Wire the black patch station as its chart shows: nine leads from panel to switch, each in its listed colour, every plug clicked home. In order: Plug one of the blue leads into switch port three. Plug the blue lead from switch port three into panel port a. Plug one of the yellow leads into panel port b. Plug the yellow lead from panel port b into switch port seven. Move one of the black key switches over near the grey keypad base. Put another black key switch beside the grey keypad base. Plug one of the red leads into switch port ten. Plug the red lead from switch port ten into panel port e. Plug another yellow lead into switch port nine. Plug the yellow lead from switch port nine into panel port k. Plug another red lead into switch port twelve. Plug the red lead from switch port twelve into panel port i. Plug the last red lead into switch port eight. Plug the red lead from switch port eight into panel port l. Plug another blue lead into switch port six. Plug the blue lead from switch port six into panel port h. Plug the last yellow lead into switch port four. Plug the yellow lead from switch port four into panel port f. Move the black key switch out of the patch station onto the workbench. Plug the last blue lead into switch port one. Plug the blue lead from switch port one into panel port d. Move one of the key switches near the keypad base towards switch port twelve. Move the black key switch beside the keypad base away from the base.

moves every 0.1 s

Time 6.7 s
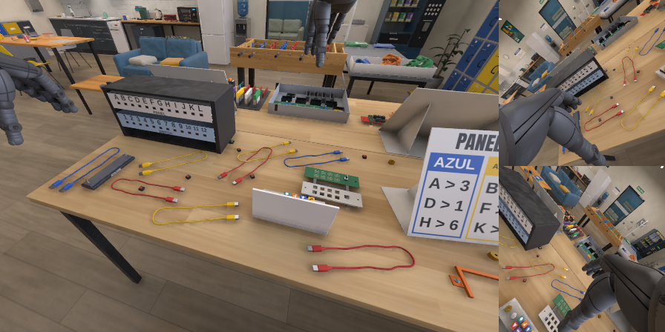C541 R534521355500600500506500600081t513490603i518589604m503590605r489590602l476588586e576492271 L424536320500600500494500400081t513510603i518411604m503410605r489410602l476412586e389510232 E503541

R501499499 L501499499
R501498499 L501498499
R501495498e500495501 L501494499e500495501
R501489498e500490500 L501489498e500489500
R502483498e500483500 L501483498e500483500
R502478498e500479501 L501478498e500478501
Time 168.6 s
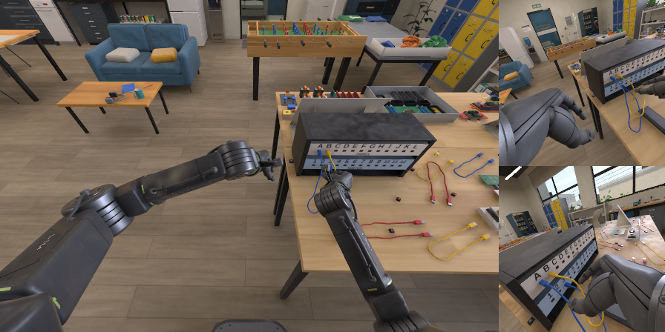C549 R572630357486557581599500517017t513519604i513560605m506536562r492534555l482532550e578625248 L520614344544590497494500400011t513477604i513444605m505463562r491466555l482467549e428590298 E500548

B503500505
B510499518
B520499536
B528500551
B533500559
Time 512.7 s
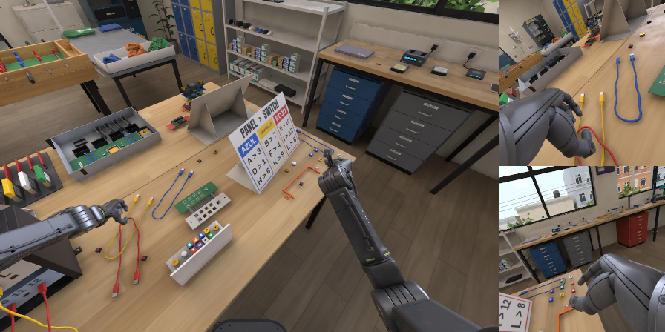C549 R578630373485557581598500519012t513522604i513556605m506536562r492534555l482533550e580621261 L388667339519598508539499408014t514480591i515444591m506463562r492466556l482467550e380576256 E500548

L460522508496498511500t500498499i500503499r500500499l500500499
L466519507496498510500t500499500i499500500
L472517506497499508500t500498499i500502499
L482511503498499506500t500499500i500499500
L491504501l500500501
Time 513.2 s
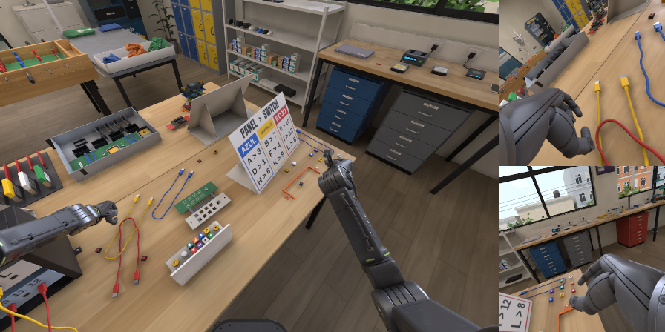C549 R578630373485557581598500519012t513522604i513556605m506536562r492534555l482533550e580621261 L375675341507600503541500409011t514477590i515445591m506463562r492466555l482467549e385580263 E500548

Li500499501
Li500499501
Lr500500501
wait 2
L502499500
hold
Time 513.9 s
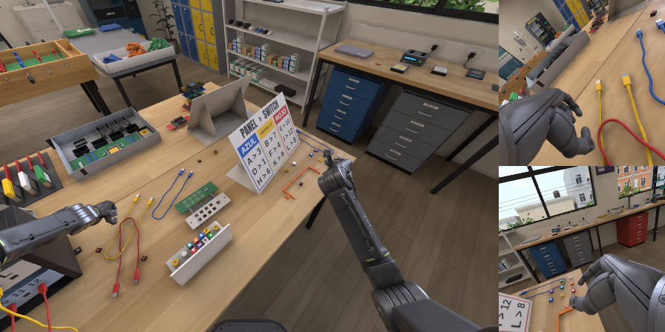C549 R578630373485557581598500519012t513522604i513556605m506536562r492534555l482533550e580621261 L374675342506600503541500409011t514478590i515444592m506463562r492466556l482467550e385581264 E500548

hold
hold
L505502500500505500500
L509505501500510500500
L513509502500515500500
L516511503500517500500
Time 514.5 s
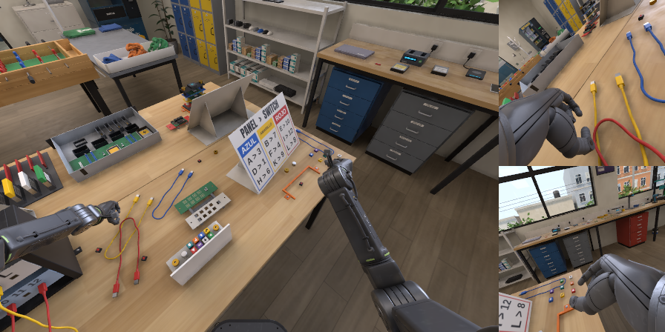C549 R578630373485557581598500519012t513522604i513556605m506536562r492534555l482533550e580621261 L377677342507600502532500405011t514478590i515444592m506463562r492466556l482467550e386581266 E500548

L516513503500518500500
L515513504500517500500
L511513504501515501500
L509513502500512501500
L507513500500508500500
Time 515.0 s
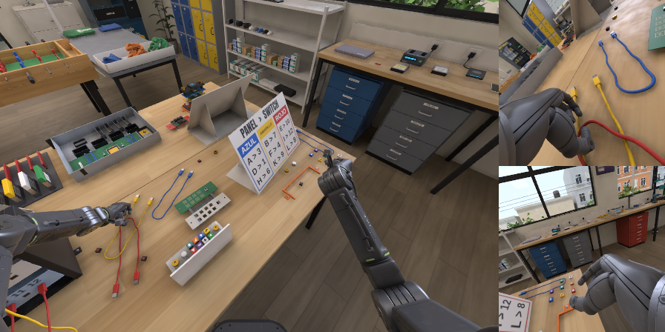C549 R578630372485557581598500519012t513522604i513556605m506536562r492534555l482533550e580621261 L382684344507600501508500400011t514478590i515444592m506463562r492466556l482467550e393581278 E500548

L504511499e512514506
L502507498
hold
hold
Lt500498500i500503500
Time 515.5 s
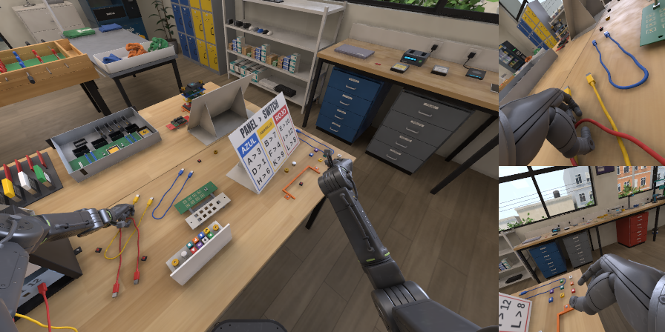C549 R578630373485557581598500519012t513522604i513556605m506536562r492534555l482533550e580621261 L383687344508600501505500400011t514477590i515444591m506463562r492466556l482467550e396584280 E500548

Lt500495500i500505500
hold
Li500504500
L501500498i500504500
Lt500499500i500504500
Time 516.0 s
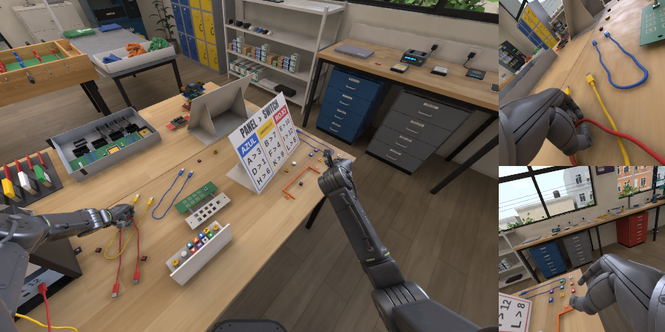C549 R578630373485557581598500519012t513522604i513556605m506536562r492534555l482533550e580621261 L383687344507600501505500400003t514472590i515450591m506463562r492466556l482467550e396584280 E500548

Lt500498501i500504501
Li500504501
Lt500497500i500504500
Lt500496500i500505500
Lt500496500
Lt500496500i500504499
